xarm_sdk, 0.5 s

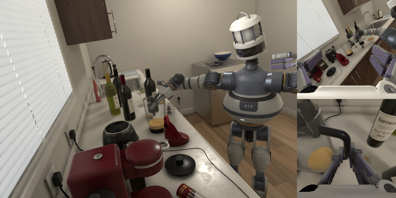R 345 -482 1018, 69 -49 -53, -61 -79 -4, 13. L 266 98 1249, 11 -99 -7, -90 -7 -43, 120. Camera 1193 120 1451, -76 -55 -35, -54 83 -15
right.set_servo_cartesian([345.0, -481.8, 1018.3, -175.2, -57.6, -41.5])
right.set_gripper_position(91)
left.set_servo_cartesian([265.9, 98.0, 1249.2, -99.2, -64.1, -165.6])
left.set_gripper_position(850)

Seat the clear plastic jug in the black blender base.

right.set_servo_cartesian([345.7, -481.8, 1044.3, -175.3, -57.6, -41.5])
right.set_gripper_position(0)
left.set_servo_cartesian([265.9, 98.1, 1249.2, -99.2, -64.1, -165.6])
